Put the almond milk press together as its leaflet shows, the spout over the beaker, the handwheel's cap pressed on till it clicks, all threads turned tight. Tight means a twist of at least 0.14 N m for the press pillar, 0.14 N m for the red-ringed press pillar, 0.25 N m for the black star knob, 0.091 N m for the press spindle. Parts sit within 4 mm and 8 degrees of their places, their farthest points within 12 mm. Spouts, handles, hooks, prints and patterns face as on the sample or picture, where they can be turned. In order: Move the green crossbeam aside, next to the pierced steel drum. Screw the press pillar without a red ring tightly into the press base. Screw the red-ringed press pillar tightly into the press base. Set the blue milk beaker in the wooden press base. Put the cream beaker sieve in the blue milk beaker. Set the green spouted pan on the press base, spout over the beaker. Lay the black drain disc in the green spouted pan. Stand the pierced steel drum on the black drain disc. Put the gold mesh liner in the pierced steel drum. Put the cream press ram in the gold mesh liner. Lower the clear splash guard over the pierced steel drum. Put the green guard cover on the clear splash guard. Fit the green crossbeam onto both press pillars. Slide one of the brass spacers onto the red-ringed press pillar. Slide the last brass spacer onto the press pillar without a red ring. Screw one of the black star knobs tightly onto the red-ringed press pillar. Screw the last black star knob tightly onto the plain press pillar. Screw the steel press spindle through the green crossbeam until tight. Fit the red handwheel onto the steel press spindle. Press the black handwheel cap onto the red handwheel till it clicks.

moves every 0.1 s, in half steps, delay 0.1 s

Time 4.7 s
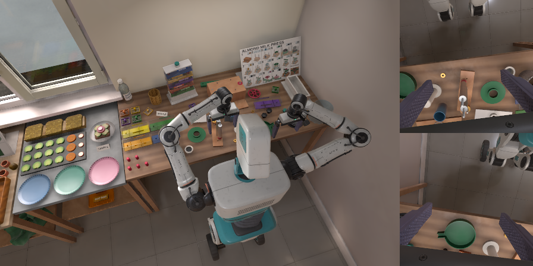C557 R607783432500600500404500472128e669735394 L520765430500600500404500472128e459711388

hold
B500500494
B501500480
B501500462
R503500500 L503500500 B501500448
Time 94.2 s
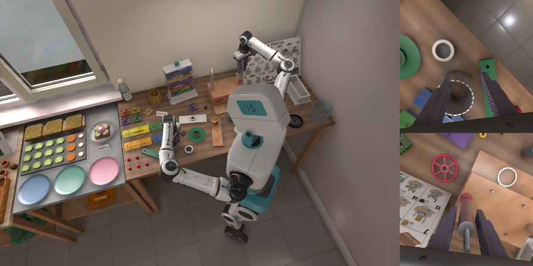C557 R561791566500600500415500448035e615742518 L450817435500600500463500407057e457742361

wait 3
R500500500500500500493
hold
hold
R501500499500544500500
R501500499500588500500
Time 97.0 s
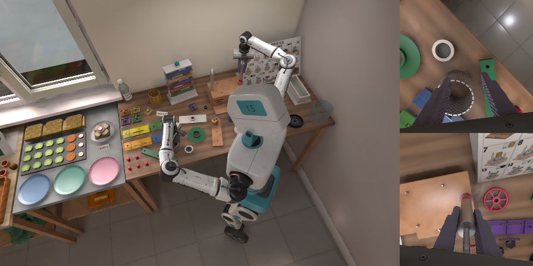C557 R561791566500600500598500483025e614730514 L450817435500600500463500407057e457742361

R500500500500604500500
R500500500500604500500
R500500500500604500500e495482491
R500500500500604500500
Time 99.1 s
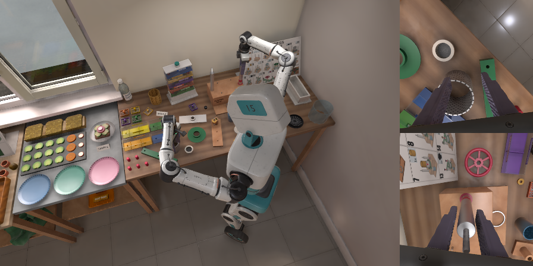C557 R561791566500600499517500401035e611722510 L450816435500600500463500407057e457742361

R500500500500396500500
R500500500501398501500
R500500500500398500500
R500500500501396499500
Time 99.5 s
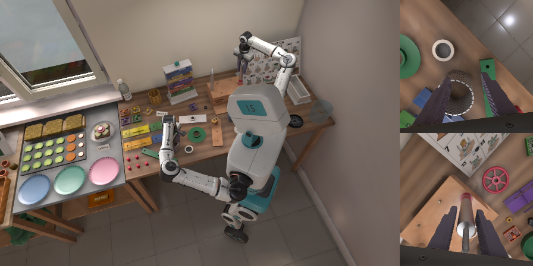C557 R561791566499600500581500442035e614727512 L450817435500600500463500407057e457742361

R500502500501396499500
R500500500500396500500
R500500500500396500500
R500500500500396500500
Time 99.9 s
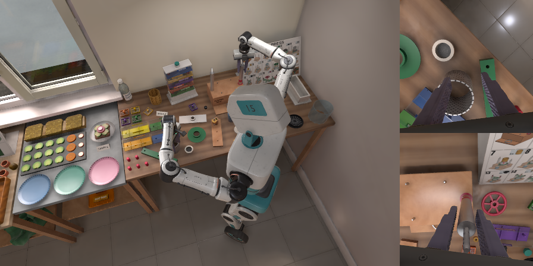C557 R561791566500600500599500516035e615731514 L450816435500600500463500407057e457742361

R500500500500396500500e502522509
R500500500500398500500
R500500500500398500500
R500500500500396500500
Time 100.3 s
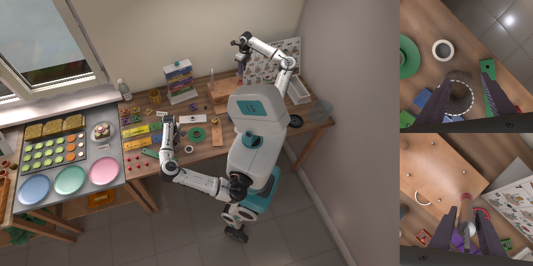C557 R561791566500600500558500581035e615736515 L450817435500600500463500407057e457742361

R500500500499396499500
R500500500500396500500
R500502500500396500500
R500500500500396500500
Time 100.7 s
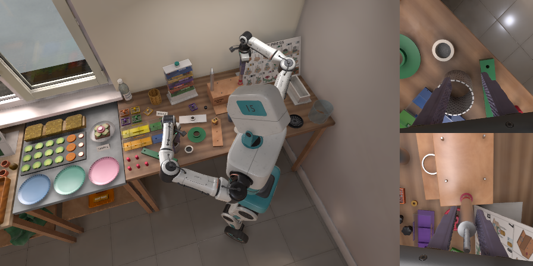C557 R561791566500600500484500599035e615738516 L450817435500600500463500407057e457742361

R500500500500396500500
R500500500500396500500
R500500500500396500500
R500500500501398499500e497510506
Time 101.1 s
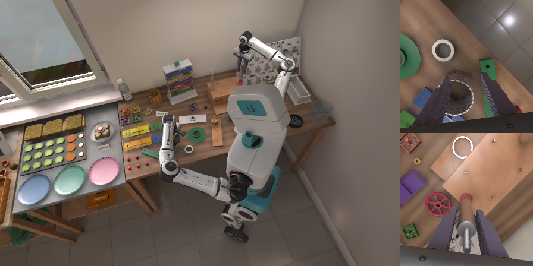C557 R561791566499600500419500558035e616740517 L450817435500600500463500407057e457742361

R500500500501398499500
R500500500500396500500
R500500500500396500500
R500500500500404500500
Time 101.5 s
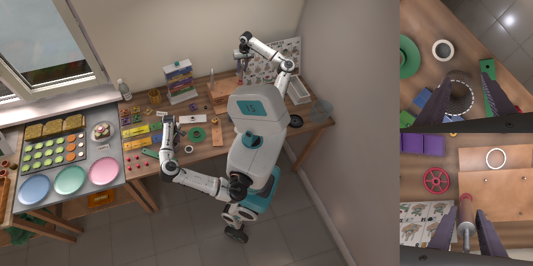C557 R561791566499600500401499484035e616742518 L450817435500600500463500407057e457742361

R500500500499440499500
R500500500500478497500
R500500500
R500500500501500501485
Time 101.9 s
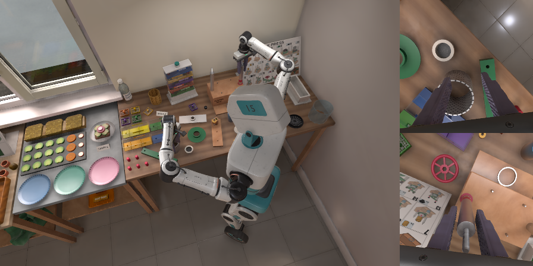C557 R561791566501600500414500449035e615742518 L450817435500600500463500407057e457742361

hold
hold
hold
hold
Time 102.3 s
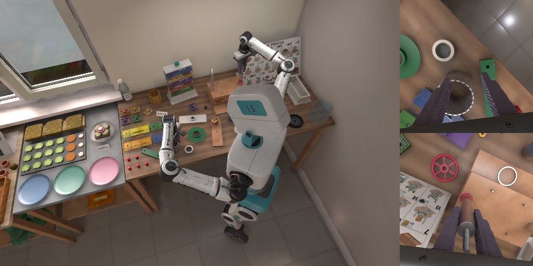C557 R561791566500600500414500449025e616743518 L450817435500600500463500407057e457742361

hold
R500500500499500499493
hold
hold
R501500499500544500500
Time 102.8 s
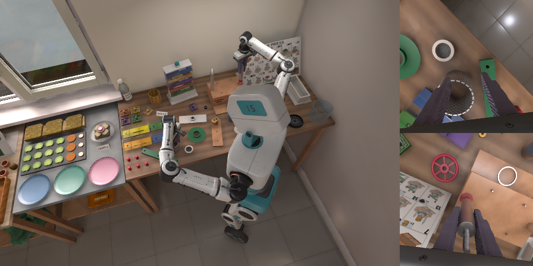C557 R561791566500600500414500449025e615742518 L450816435500600500463500407057e457742361

R501500499500588500500e499498501
R500500500499604499500
R500500500500604500500
R500500500499604501500
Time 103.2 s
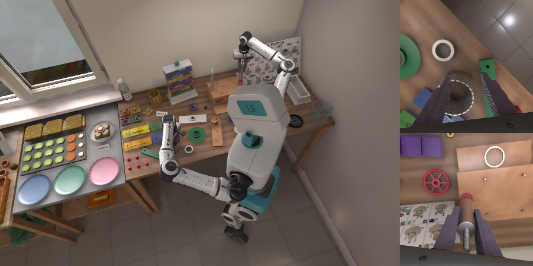C557 R561791566500600500400500509025e615742517 L450816435500600500463500407057e457742361

R500500500499604501500
R500500500499604501500e500500500
R500500500499604501500
R500500500499604501500
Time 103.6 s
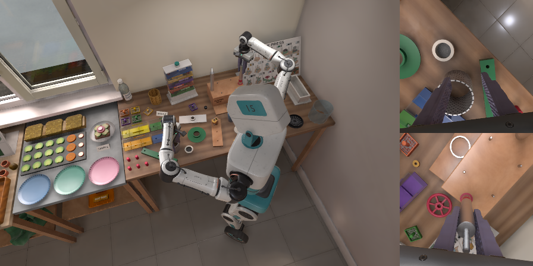C557 R561791566500600500436500577025e615740517 L450817435500600500463500407057e457742361

R500500500499604501500
R500500500501604501500
R500500500501604501500
R500500500501604501500
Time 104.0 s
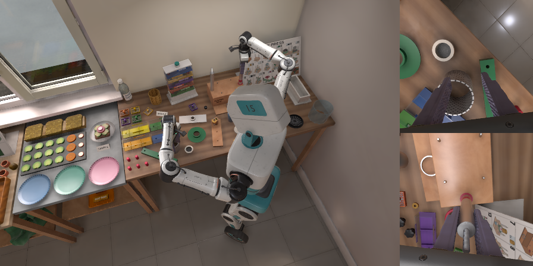C557 R561791566501600500509500600025e615738516 L450817435500600500463500407057e457742361

R500500500501604501500
R500500500501604501500e503496497
R500500500501604501500
R500500500501604501500
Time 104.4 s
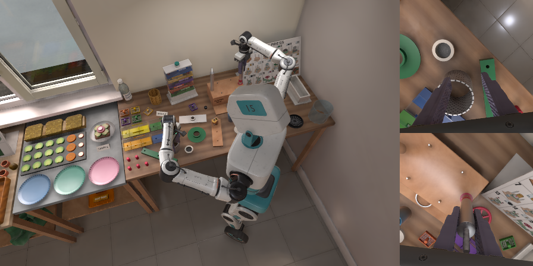C557 R561791566500600499577500564025e615735515 L450817435500600500463500407057e457742361

R500500500501604501500
R500500500501604501500
R500500500503604500500
R500500500501604499500
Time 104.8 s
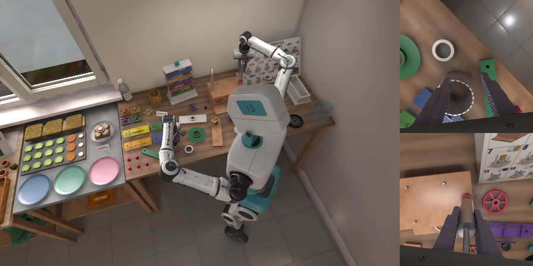C557 R561791566500600499598500481025e614731514 L450817435500600500463500407057e457742361

R500500500501604499500
R501500499501604499500
R501500499501604499500e496482493
R500500500501604499500
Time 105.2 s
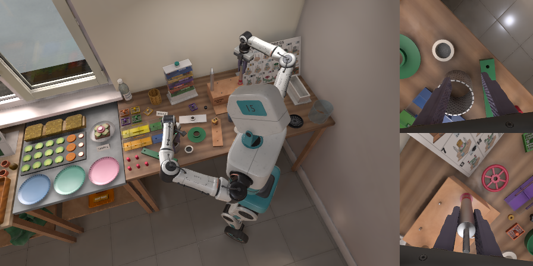C557 R561791566500600500564500423025e613727512 L450817435500600500463500407057e457742361

R500500500501602499500
R500500500501602499500
R500500500500604500500
R500500500500604500500
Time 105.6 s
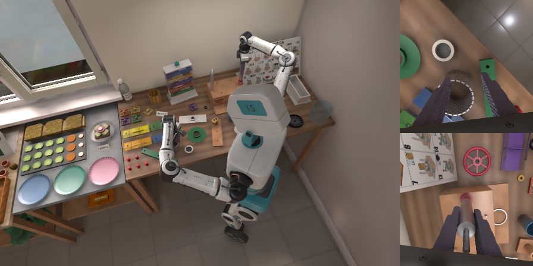C557 R561791566499600500491500400025e612723510 L450817435500600500463500407057e457742361

R500500500499598499510
R500500500499560499500
R500500500500520500500
hold
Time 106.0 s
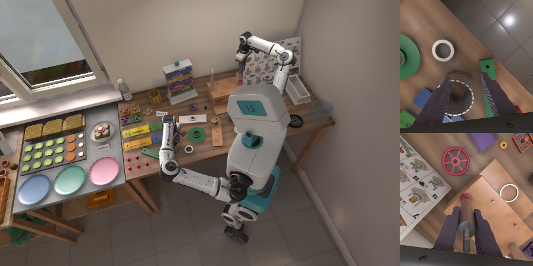C557 R561791566499600500439500421035e609718508 L450817435500600500463500407057e457742361

R501500499
hold
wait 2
R500500500500458500500
R500500500500414500500
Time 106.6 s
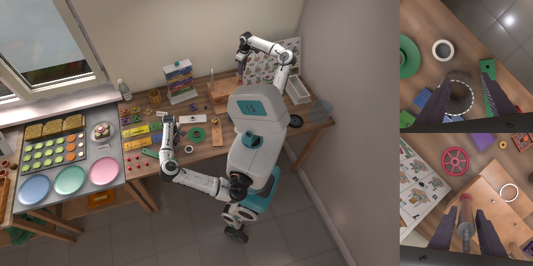C557 R561791566500600500439500421035e609717508 L450817435500600500463500407057e457742361

R500500500500396500500e516532515
R500500500501396499500
R499500501501396499500
R499500501500396500500
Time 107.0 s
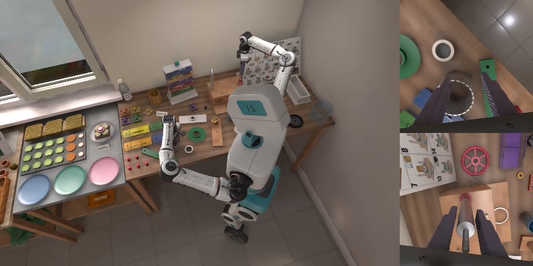C557 R561791566500600500506500400035e612723510 L450817435500600500463500407057e457742361

R500500500500396500500
R500500500500396500500
R500500500500396500500
R500502500500396500500
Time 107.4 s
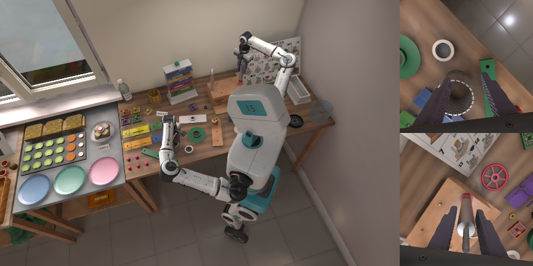C557 R561791566500600500575500434035e614728512 L450816435500600500463500407057e457742361

R500500500501396499500
R500500500501396499500
R500500500500396500500
R500500500500396500500e504524510
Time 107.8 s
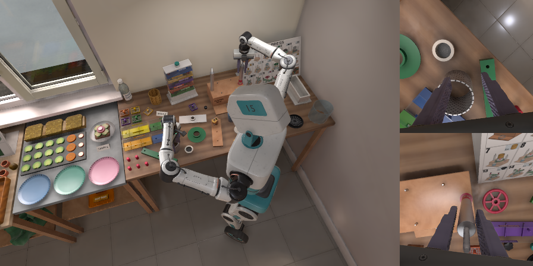C557 R561791566500600500600500507035e615732514 L450816435500600500463500407057e457742361

R500500500500396500500
R500500500500396500500
R500500500500396500500
R500500500500396500500
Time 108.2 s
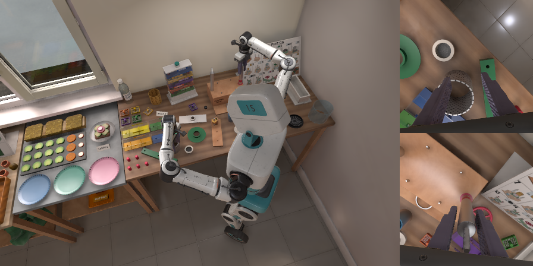C557 R561791566500600500558500581035e616737516 L450817435500600500463500407057e457742361

R500500500500396500500
R500500500500396500500
R500502500499396499500
R500500500499396499500
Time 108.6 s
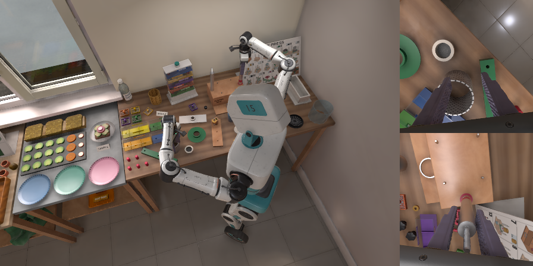C557 R561791566499600500493500600035e616739516 L450817435500600500463500407057e457742361

R500500500500396500500
R500500500501396501500
R500500500500396500500
R500500500501396499500
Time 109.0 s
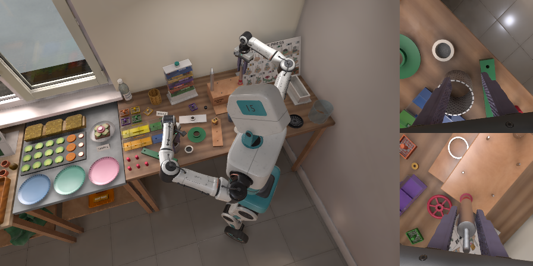C557 R561791566499600500424500565035e616741517 L450817435500600500463500407057e457742361

R500500500501396499500e497512506
R500500500500396500500
R501502499499396499500
R500500500500404500500
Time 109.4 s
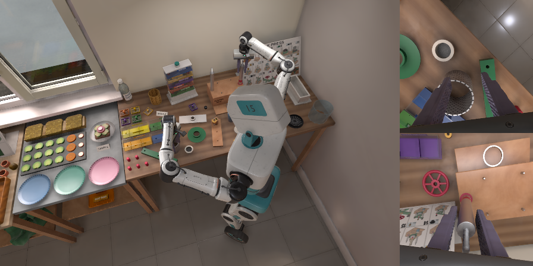C557 R561791566500600500400500492035e615743518 L450817435500600500463500407057e457742361

R500500500500440500500
hold
hold
R500500500500500500485
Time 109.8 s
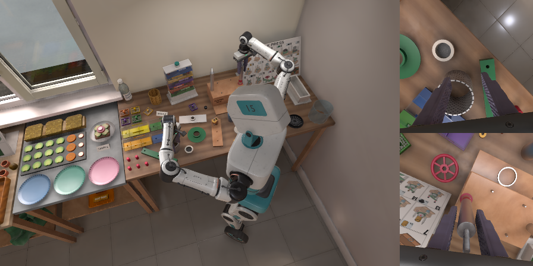C557 R561792566500600500414500448035e615743518 L450816435500600500463500407057e457742361

hold
R500498500
hold
hold
R500500500
hold
R500500500500500500493
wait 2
R500500500500544500500
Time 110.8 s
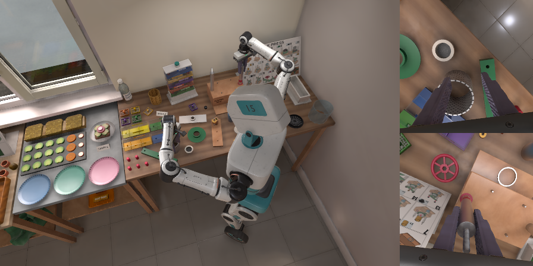C557 R561791566500600500414500448026e615743518 L450817435500600500463500407057e457742361

R500500500500588500500
R500500500500602500500
R500500500500604500500e500498500
R500500500500604500500
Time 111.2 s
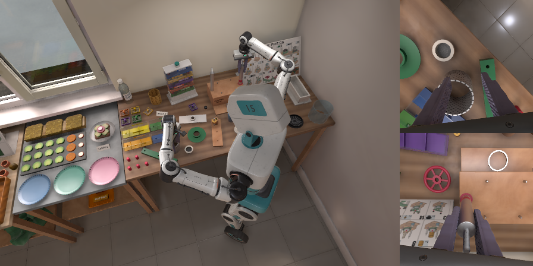C557 R561791566500600500400500497026e615742517 L450817435500600500463500407057e457742361

R500500500500604500500
R500500500500604500500
R500500500500604500500
R500500500500604500500
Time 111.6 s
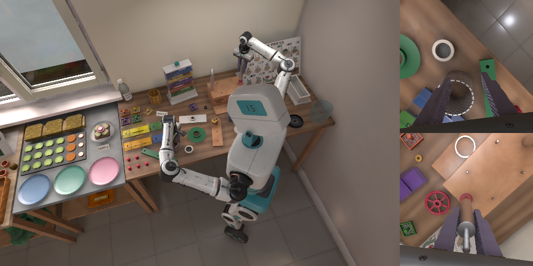C557 R561791566500600500435500576026e615740517 L450817435500600500463500407057e457742361

R500500500500604500500e500494497
R500500500500604500500
R500500500500604500500
R500500500500604500500
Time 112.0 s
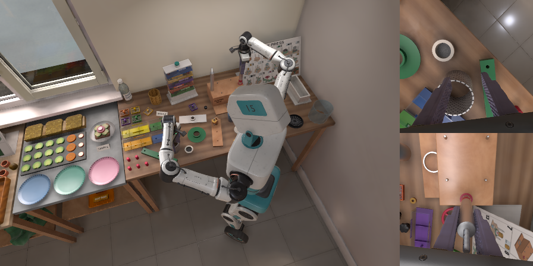C557 R561792566500600500508500600026e615738516 L450817435500600500463500407057e457742361

R500500500500604500500
R501500499500604500500e502492496
R500500500500604500500
R500500500500604500500
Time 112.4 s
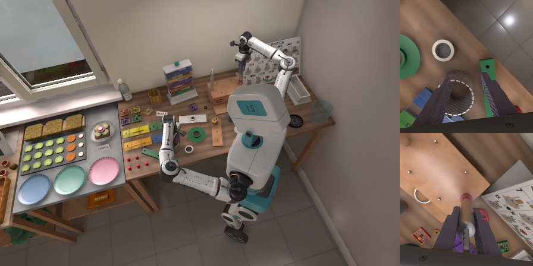C557 R561792566500600500576500565026e615735515 L450817435500600500463500407057e457742361

R500500500500604500500
R500500500500604500500
R500500500500604500500
R500500500500604500500e500488494
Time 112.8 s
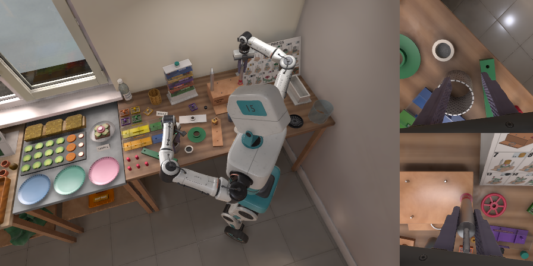C557 R561792566500600500600500502026e614732514 L450817435500600500463500407057e457742361

R500500500500604500500
R500500500500604500500
R500500500500604500500
R500500500500604500500
